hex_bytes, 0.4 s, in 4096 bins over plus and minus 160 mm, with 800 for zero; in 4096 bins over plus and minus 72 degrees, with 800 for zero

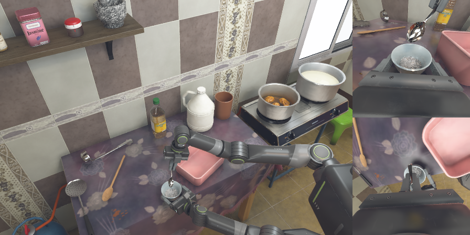R -53 1013 775, -24 97 -10, 96 25 15, 6. L -56 1126 712, -60 27 75, 78 0 63, 95. Camera 1165, -2 67 75, 100 3 0

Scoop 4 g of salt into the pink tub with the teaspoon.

80C83C80A7B8858880F37800800800800800800364
